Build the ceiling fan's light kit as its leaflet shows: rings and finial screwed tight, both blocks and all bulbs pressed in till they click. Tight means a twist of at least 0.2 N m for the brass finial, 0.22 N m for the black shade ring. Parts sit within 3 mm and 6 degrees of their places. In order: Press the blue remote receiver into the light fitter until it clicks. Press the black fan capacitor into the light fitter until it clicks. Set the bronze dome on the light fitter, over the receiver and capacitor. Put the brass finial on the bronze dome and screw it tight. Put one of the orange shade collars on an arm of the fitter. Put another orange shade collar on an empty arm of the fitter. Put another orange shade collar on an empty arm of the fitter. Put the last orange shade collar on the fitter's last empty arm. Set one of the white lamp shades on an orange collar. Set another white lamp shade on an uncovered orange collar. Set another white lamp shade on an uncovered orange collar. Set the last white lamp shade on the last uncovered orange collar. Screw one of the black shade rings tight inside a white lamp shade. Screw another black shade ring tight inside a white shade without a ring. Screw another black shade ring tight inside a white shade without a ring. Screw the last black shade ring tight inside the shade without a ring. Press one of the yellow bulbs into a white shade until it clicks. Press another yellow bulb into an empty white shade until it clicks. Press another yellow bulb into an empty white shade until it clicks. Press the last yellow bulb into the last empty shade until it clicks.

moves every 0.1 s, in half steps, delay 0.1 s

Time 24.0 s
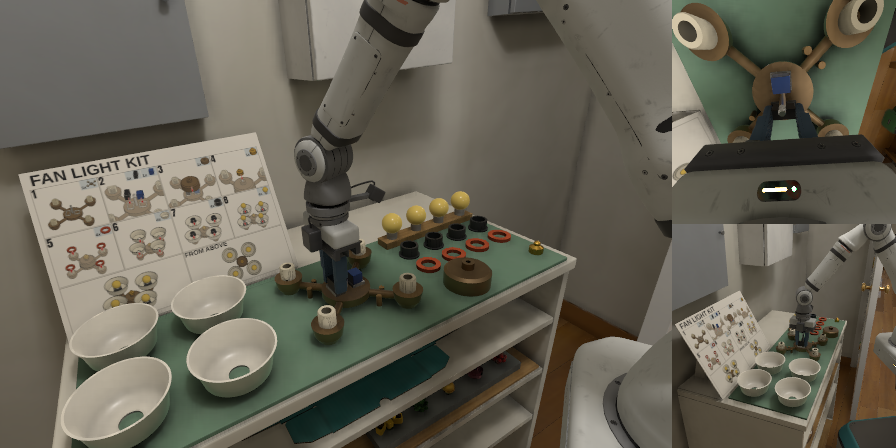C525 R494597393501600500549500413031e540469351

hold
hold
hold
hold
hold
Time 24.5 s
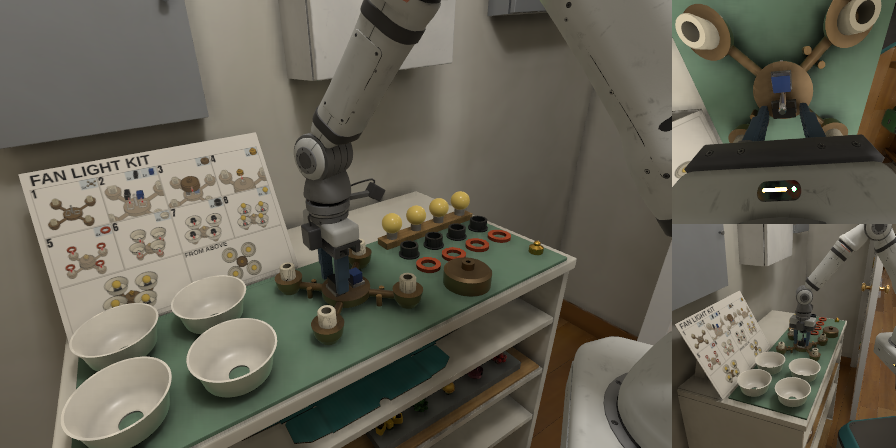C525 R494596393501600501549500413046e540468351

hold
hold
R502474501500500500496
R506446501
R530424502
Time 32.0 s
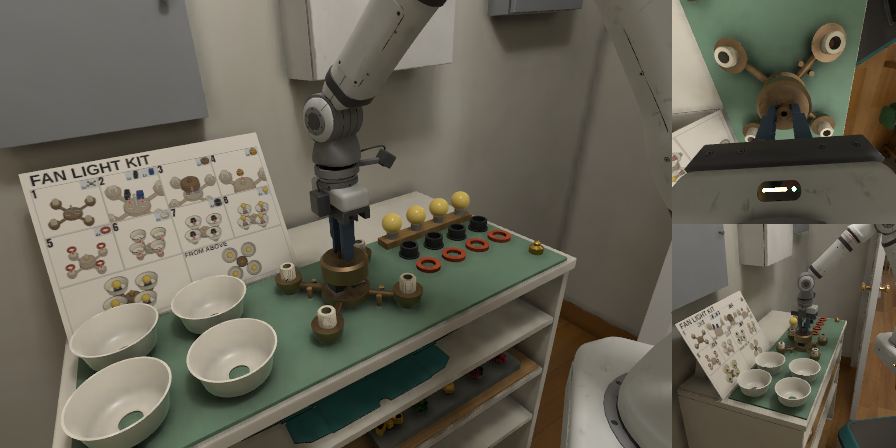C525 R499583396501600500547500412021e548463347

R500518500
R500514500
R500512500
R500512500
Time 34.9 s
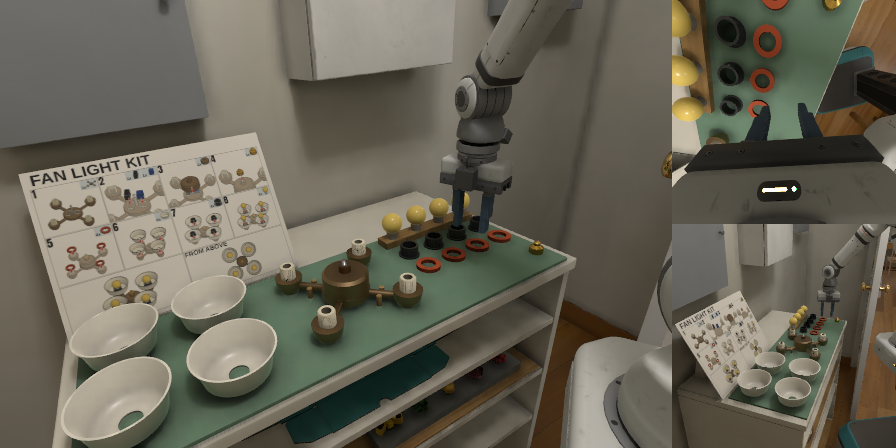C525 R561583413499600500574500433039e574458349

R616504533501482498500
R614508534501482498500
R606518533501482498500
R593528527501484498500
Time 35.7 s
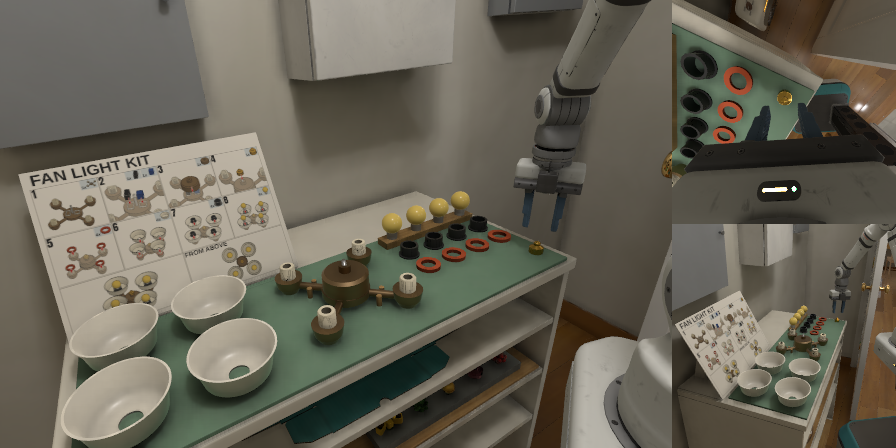C525 R596591423500600500586500449039e589463361

R500504500
hold
hold
hold
hold
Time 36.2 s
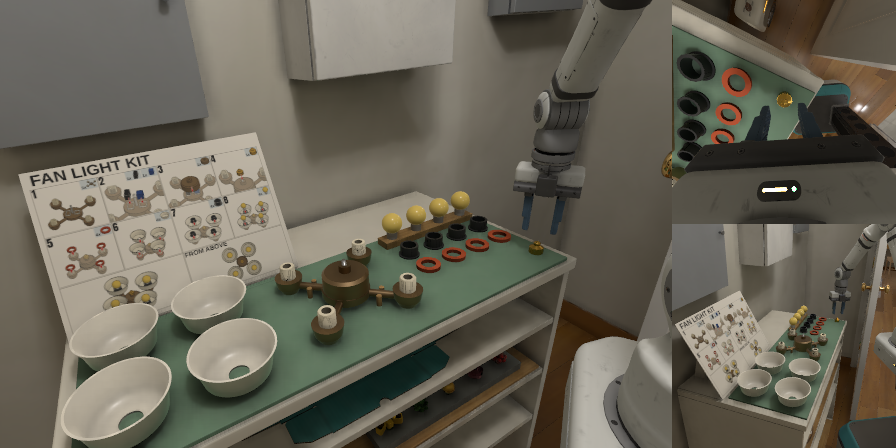C525 R596592423500600500586500449039e589464362

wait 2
R501518498
R501534498
R500540500
R500538500
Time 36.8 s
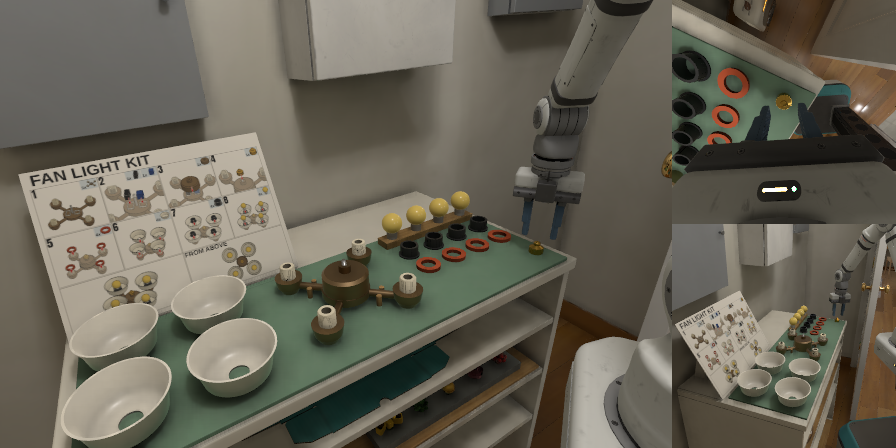C525 R596596423500600500586500449039e589465364

R501534498
R501530498
R500516500
R500504500
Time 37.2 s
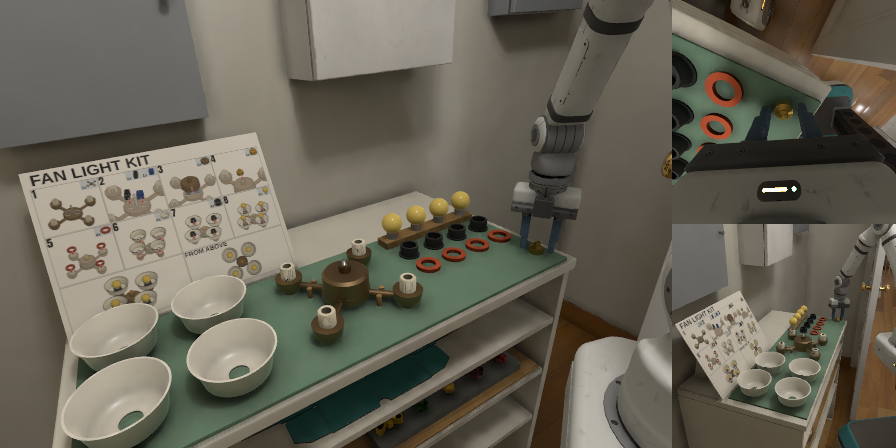C525 R596603423500600500586500449039e590468370

R500500500
hold
R500500500500498500461
hold
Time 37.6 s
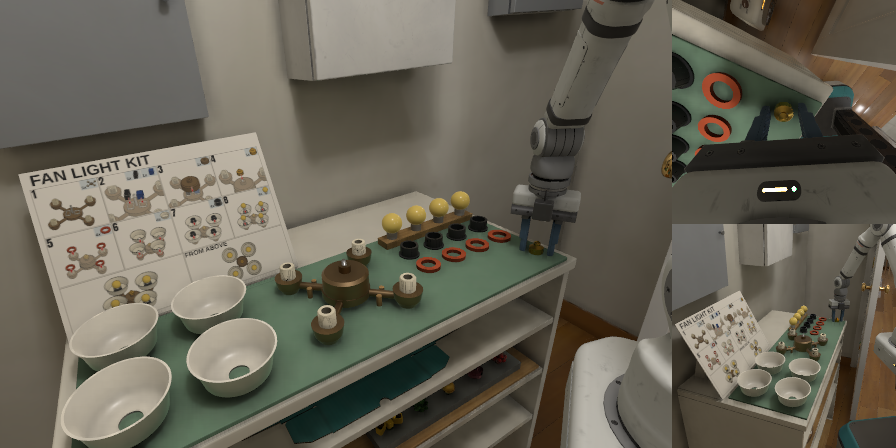C525 R596604423500600500586500449039e590469370

hold
hold
hold
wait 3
R493476497500498500500
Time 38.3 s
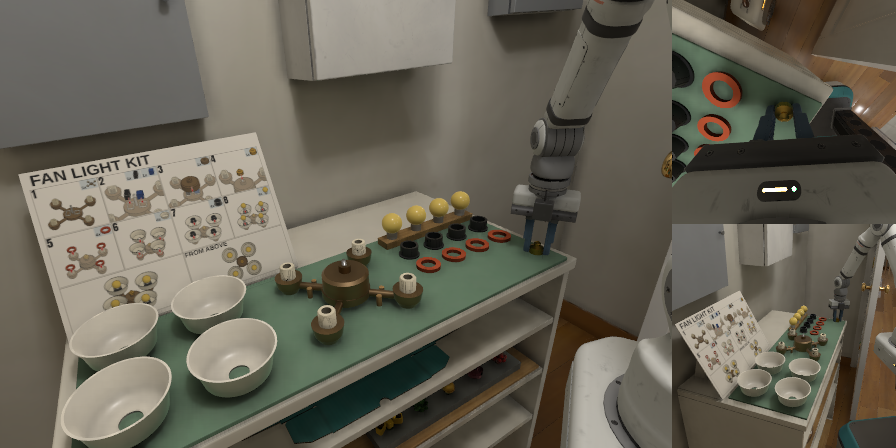C525 R596604423500600500586500450024e590469370

R479454493500494500500
R447446486500486500500
R416454477500476500500
R395464470500468500500
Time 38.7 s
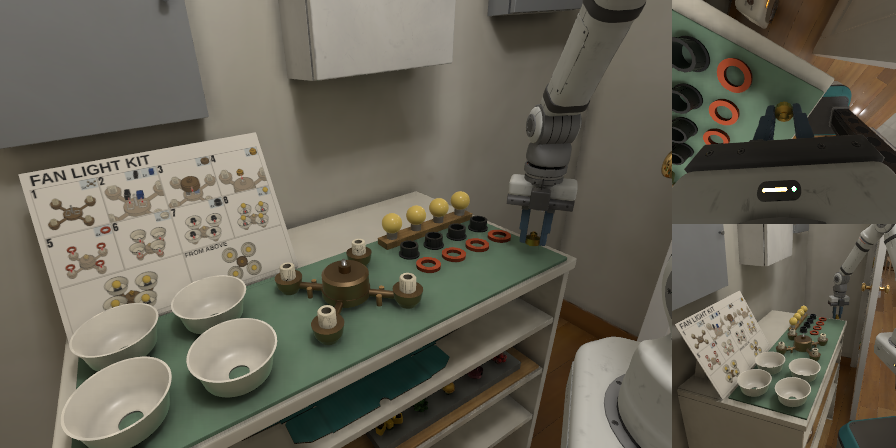C525 R591596421500600500589500454024e587465364

R388472467500466500500
R385474468499466502500
R385474468499466502500
R386474466499466502500
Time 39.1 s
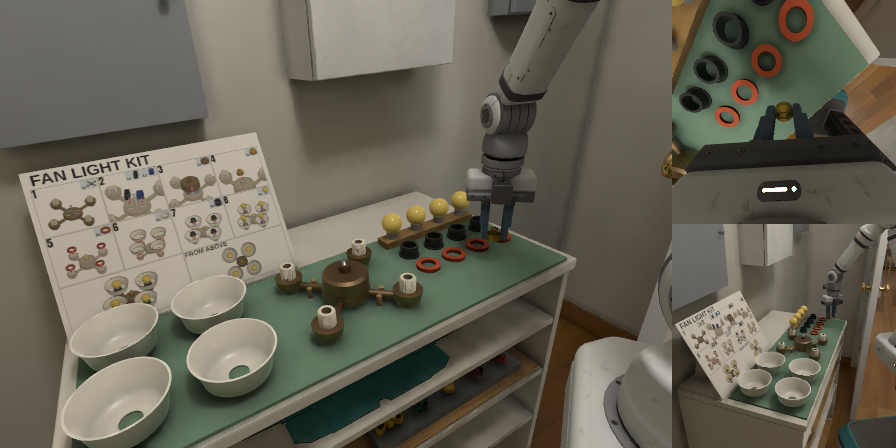C525 R568590415501600501597499477024e577460355

R386476466499466502500
R385476468499466502500
R385474468499466502500
R385474468499466502500
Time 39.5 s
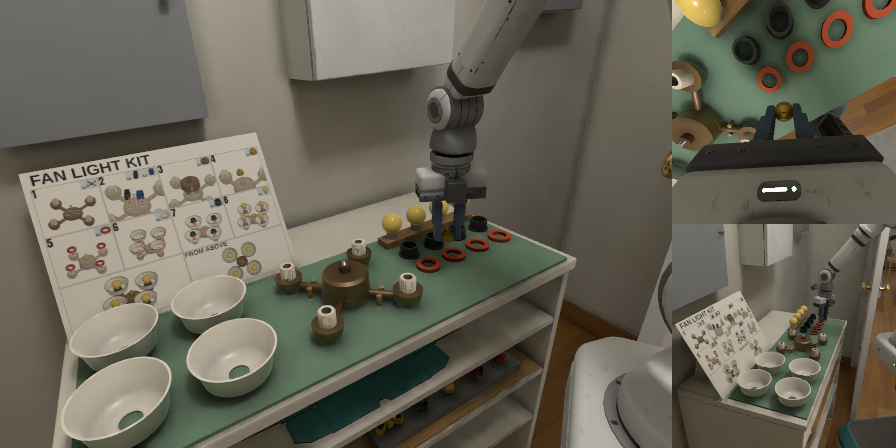C525 R543584408501600501600499502024e568458348

R385476468499466502500
R385476468497466501500
R387478469497466501500
R392486468499468502500
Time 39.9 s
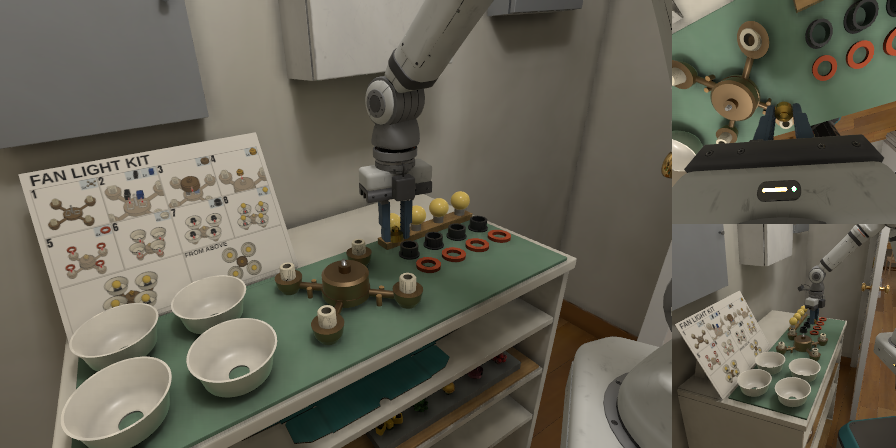C525 R519579401501600500596499528024e560459344

R403496471499472502500
R438510482499482502500
R472520494499492502500
R493520501
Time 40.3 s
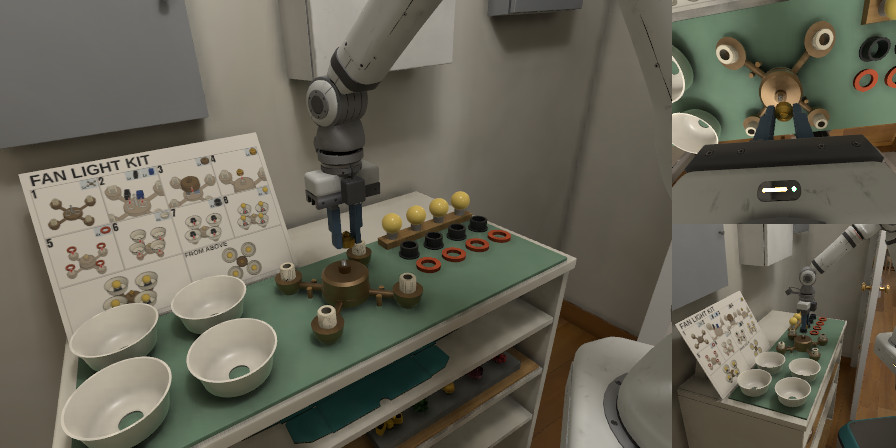C525 R500578395501600500589499546024e551461344

R497514501
R500510500
R500506500
R502504501
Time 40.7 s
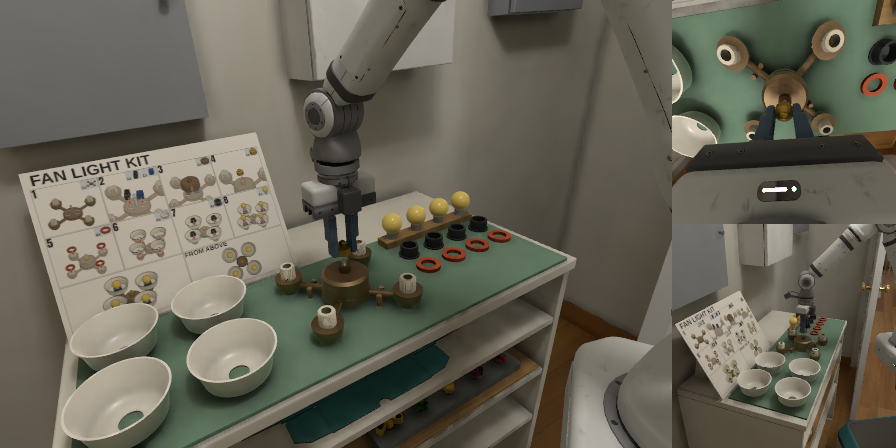C525 R499581395500600500588500547024e549462346

hold
hold
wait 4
R500504500503500499500
R499508502
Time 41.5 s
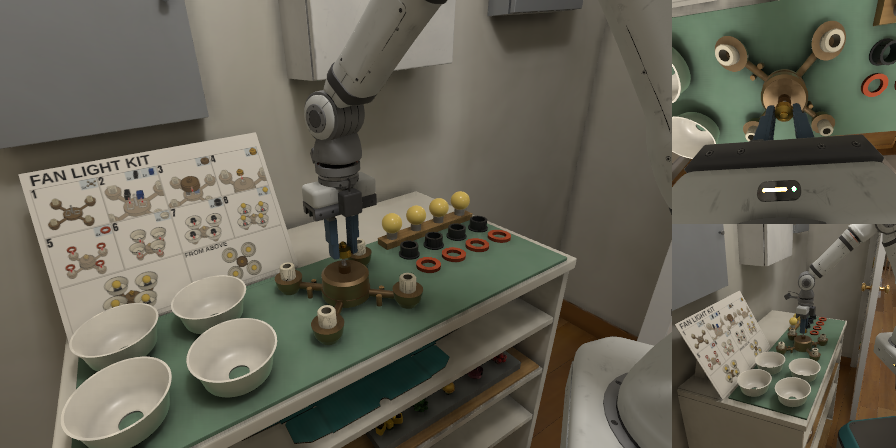C525 R499582395500600500588500547024e549463346

R499508502
R499506502
R500506500
R501508498
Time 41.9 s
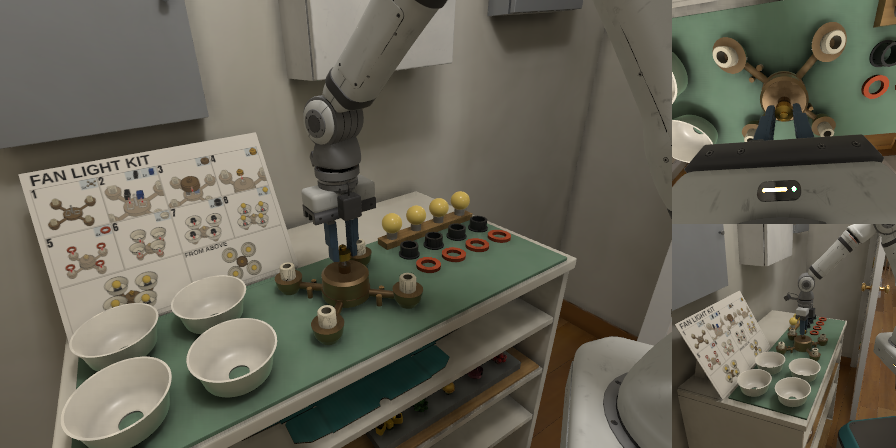C525 R499584396500600501588499547024e548463347

R500510500
R500510500
hold
hold
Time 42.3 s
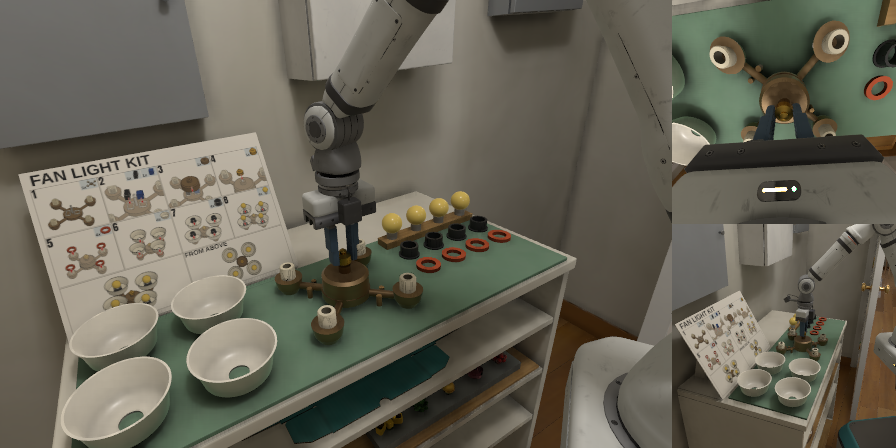C525 R499586395500600501588499547024e547464348

R500502500500548500500
R500502500500598500500
R500500500500618500500
R500500500500618500500
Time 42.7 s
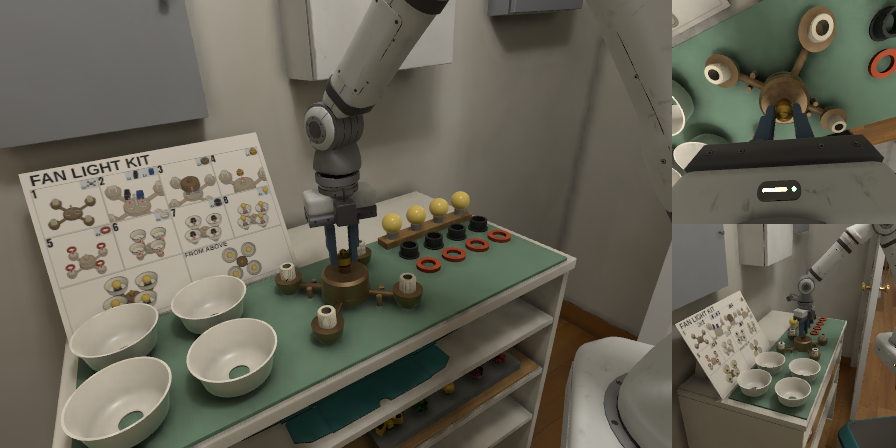C525 R499586395501600501599499514024e547464348

R500500500500618500500
R500500500499618502500
R502500501499618502500
R503500499500618500500
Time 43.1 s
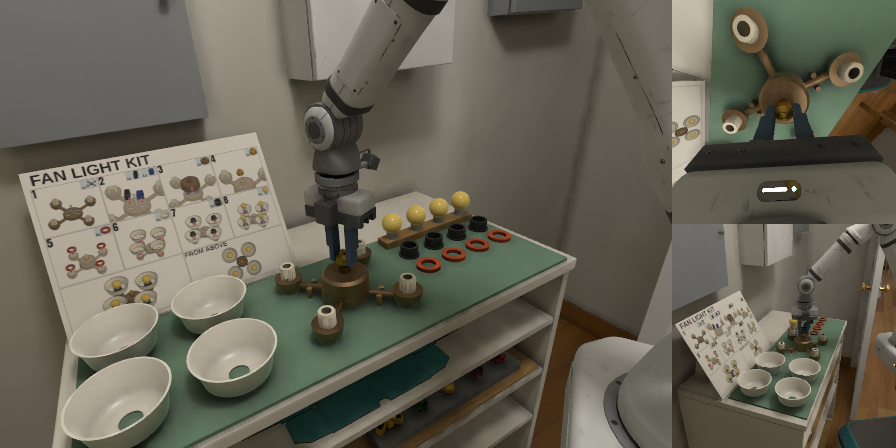C525 R499586395501600500573500432024e547464348

R503500499502618501500
R503500499502618501500
R503500499500618500500
R501500498500618500500
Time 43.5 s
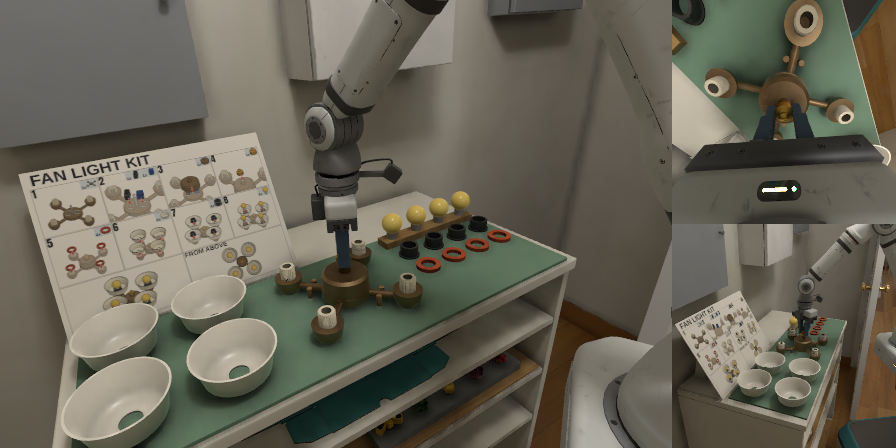C525 R499586396500600501494501400024e547464348

R501500498500618500500
R501500498500618500500
R501500498500618500500
R501500498499618502500
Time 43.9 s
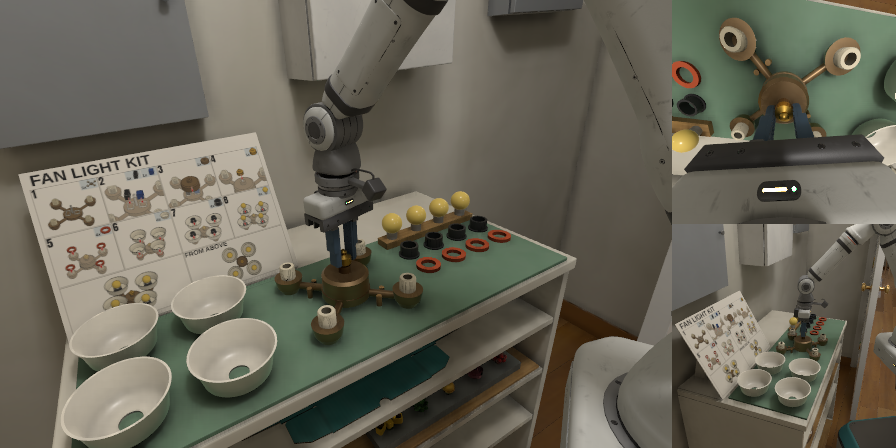C525 R499586396501600501419501441024e547464348

R501500498501618503500
R501500498502618501500
R501500498500618500500
R501500498499618502500
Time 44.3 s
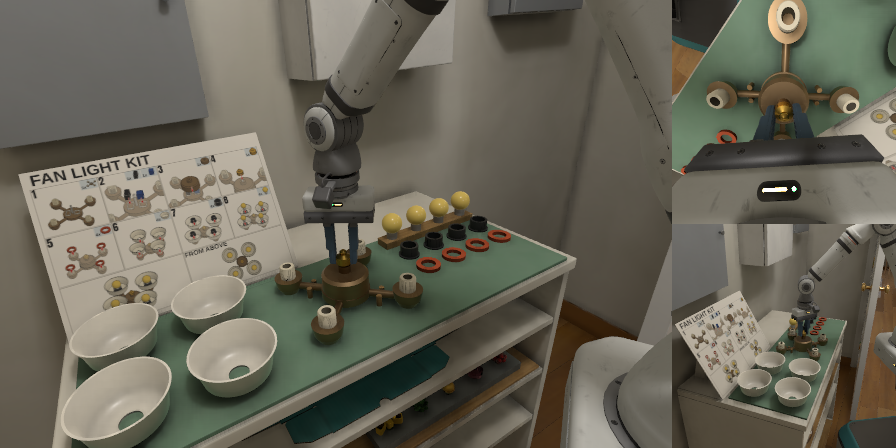C525 R499586396501600501403501525024e547464348

R501500498499618502500
R501500498499618502500
R501500498499618502500
R501500498500618500500
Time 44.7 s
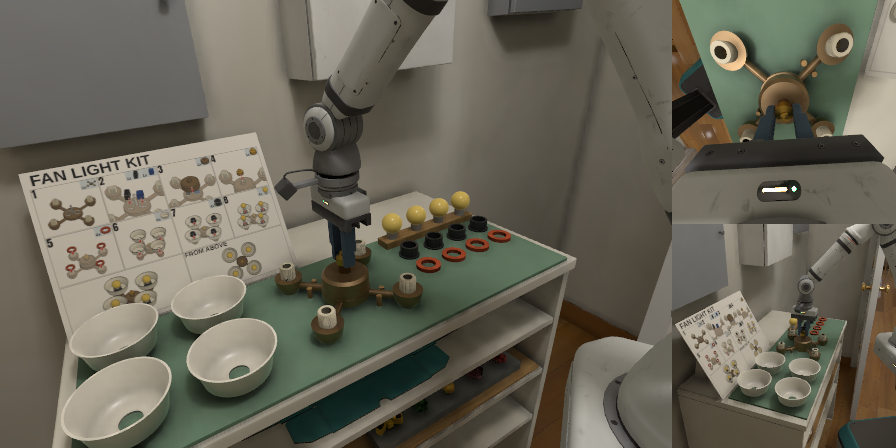C525 R499586396501600500457500590024e547464348

R500500500500618500500
R500498500502610501500
R500498500502570501500
R500498500500526500500
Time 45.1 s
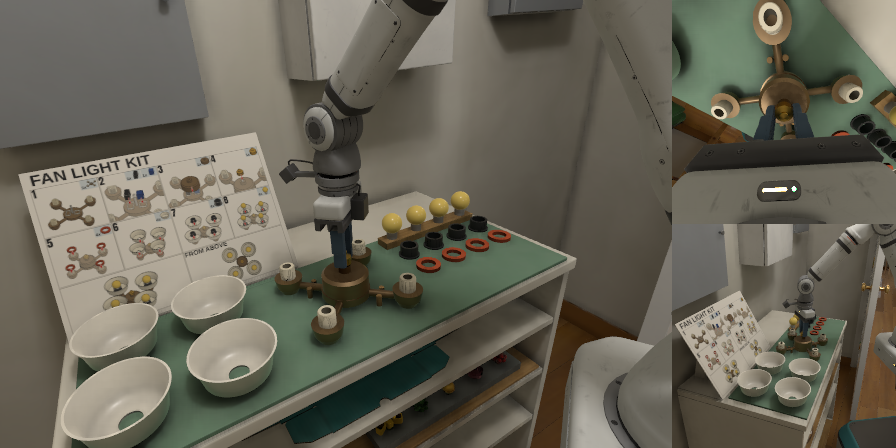C525 R499586396501600500541499591024e547464348

hold
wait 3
R500500500500500500510
hold
hold
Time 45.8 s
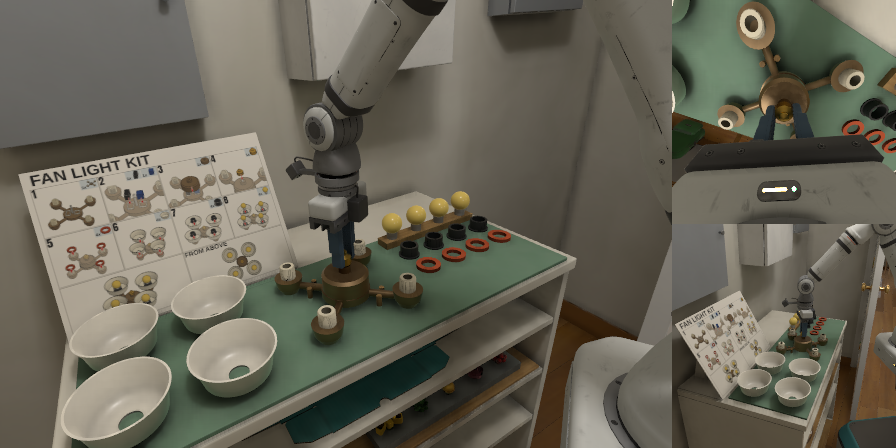C525 R499586396501600500551499586024e547464348

hold
R501498498500474500500
R501498498500428500500
R500500500500394500500
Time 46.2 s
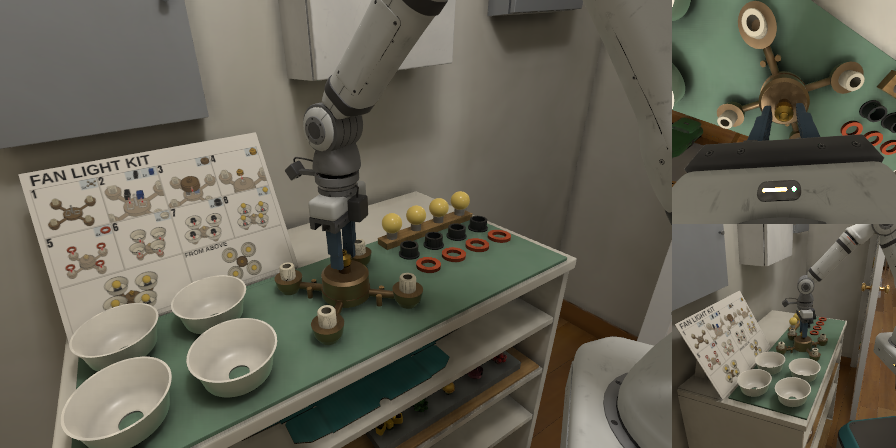C525 R499586395501600500545499590034e547464348

R500500500500384500500
R500500500500384500500
R500500500500384500500
R500500500500384500500
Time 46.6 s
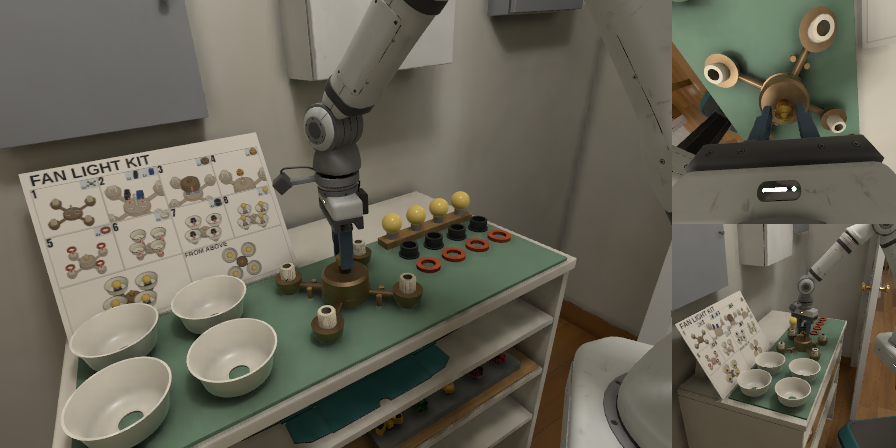C525 R499586395501600501465500594034e547464348

R500500500500384500500
R500500500501384498500
R500500500501382498500
R500500500498382499500
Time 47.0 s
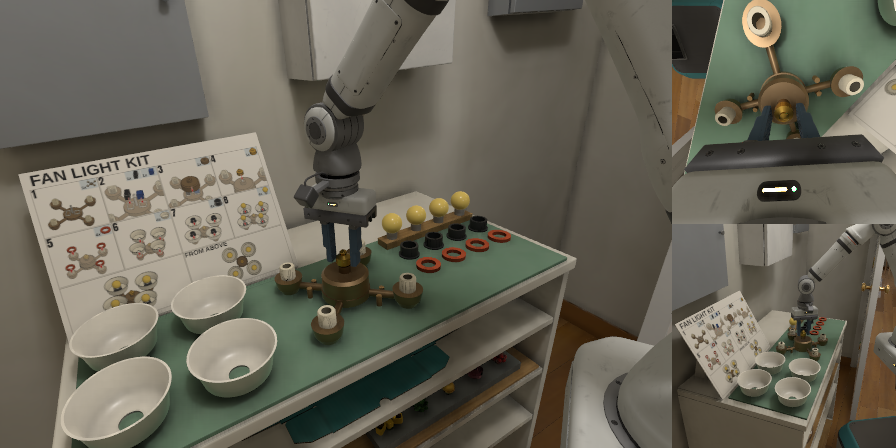C525 R499586395500600501406500534034e547464348

R502498501498384499500
R500498500500384500500
R500500500500384500500
R501500498501384498500
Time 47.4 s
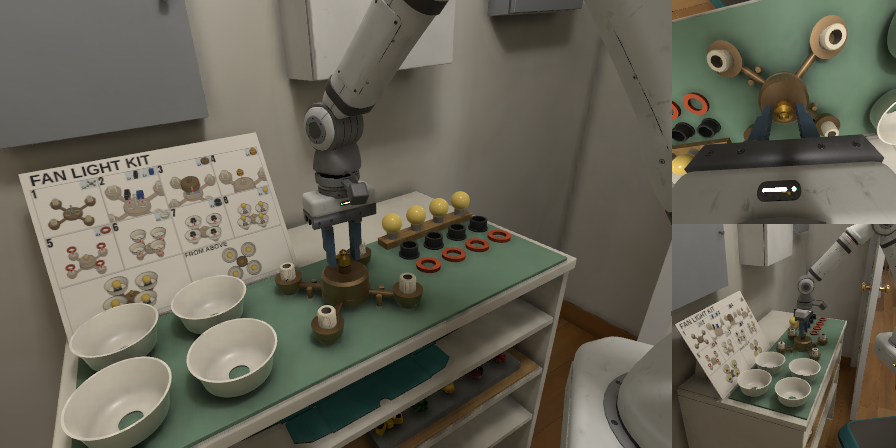C525 R499586396500600500414500449034e547464348

R500500500501382498500
R500500500500382500500
R500500500500384500500
R500500500500384500500
